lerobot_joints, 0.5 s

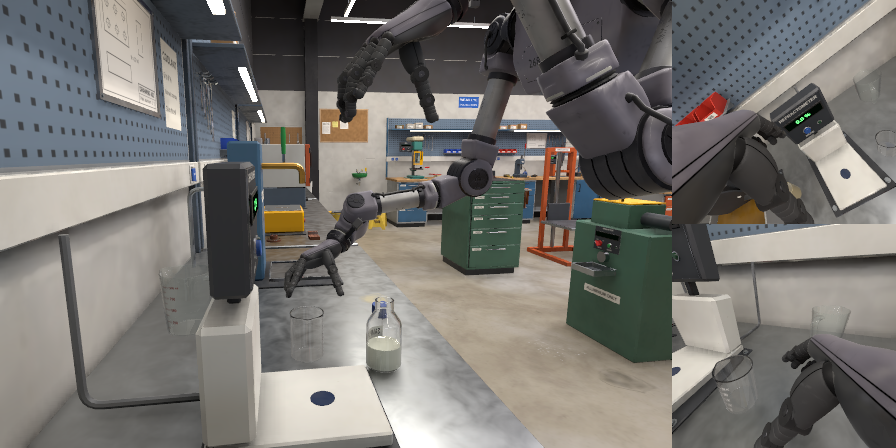R joints 9 3 73 47 -42 -11, 536 -166 104, 9 60 -80, 100 -3 9, 96, tips 15 -12 123, 26 105 124, 5 106 125, -16 106 122, -40 102 103. L joints 27 16 127 -162 115 -169, 480 197 469, 0 0 -100, -100 0 0, 96, tips 15 12 123, 26 -105 124, 5 -106 125, -16 -106 122, -40 -102 103. Torso joints 721. Base. Camera 649 722 414, -18 -97 -17, -98 18 0
{"right_j1.pos": 8.5, "right_j2.pos": 2.9, "right_j3.pos": 73.3, "right_j4.pos": 47.2, "right_j5.pos": -42.4, "right_j6.pos": -10.8, "right_grip.pos": 100, "right_thumb_x.pos": 15.1, "right_thumb_y.pos": -12.1, "right_thumb_z.pos": 123.1, "right_index_x.pos": 25.9, "right_index_y.pos": 105.4, "right_index_z.pos": 124.4, "right_middle_x.pos": 5.0, "right_middle_y.pos": 106.3, "right_middle_z.pos": 125.3, "right_ring_x.pos": -16.1, "right_ring_y.pos": 106.2, "right_ring_z.pos": 121.7, "right_little_x.pos": -39.7, "right_little_y.pos": 102.0, "right_little_z.pos": 103.2, "left_j1.pos": 27.2, "left_j2.pos": 16.2, "left_j3.pos": 126.5, "left_j4.pos": -162.2, "left_j5.pos": 115.2, "left_j6.pos": -169.4, "left_grip.pos": 100, "left_thumb_x.pos": 15.0, "left_thumb_y.pos": 12.0, "left_thumb_z.pos": 123.1, "left_index_x.pos": 25.9, "left_index_y.pos": -105.4, "left_index_z.pos": 124.4, "left_middle_x.pos": 5.0, "left_middle_y.pos": -106.2, "left_middle_z.pos": 125.3, "left_ring_x.pos": -16.1, "left_ring_y.pos": -106.3, "left_ring_z.pos": 121.7, "left_little_x.pos": -39.7, "left_little_y.pos": -102.0, "left_little_z.pos": 103.2, "t1.pos": 721.0, "forward.pos": 0.0, "left.pos": 0.0, "turn_left.pos": 0.0}

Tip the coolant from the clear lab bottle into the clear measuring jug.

{"right_j1.pos": -1.1, "right_j2.pos": 6.2, "right_j3.pos": 72.4, "right_j4.pos": 90.7, "right_j5.pos": -40.7, "right_j6.pos": -28.5, "right_grip.pos": 100, "right_thumb_x.pos": 15.0, "right_thumb_y.pos": -12.0, "right_thumb_z.pos": 123.1, "right_index_x.pos": 25.9, "right_index_y.pos": 105.4, "right_index_z.pos": 124.4, "right_middle_x.pos": 5.0, "right_middle_y.pos": 106.3, "right_middle_z.pos": 125.3, "right_ring_x.pos": -16.1, "right_ring_y.pos": 106.2, "right_ring_z.pos": 121.8, "right_little_x.pos": -39.7, "right_little_y.pos": 102.0, "right_little_z.pos": 103.2, "left_j1.pos": 27.1, "left_j2.pos": 16.2, "left_j3.pos": 126.6, "left_j4.pos": -162.3, "left_j5.pos": 115.2, "left_j6.pos": -169.4, "left_grip.pos": 100, "left_thumb_x.pos": 15.0, "left_thumb_y.pos": 12.0, "left_thumb_z.pos": 123.1, "left_index_x.pos": 25.9, "left_index_y.pos": -105.4, "left_index_z.pos": 124.4, "left_middle_x.pos": 5.0, "left_middle_y.pos": -106.2, "left_middle_z.pos": 125.3, "left_ring_x.pos": -16.1, "left_ring_y.pos": -106.3, "left_ring_z.pos": 121.7, "left_little_x.pos": -39.7, "left_little_y.pos": -102.0, "left_little_z.pos": 103.2, "t1.pos": 721.0, "forward.pos": 0.0, "left.pos": 0.0, "turn_left.pos": 0.0}
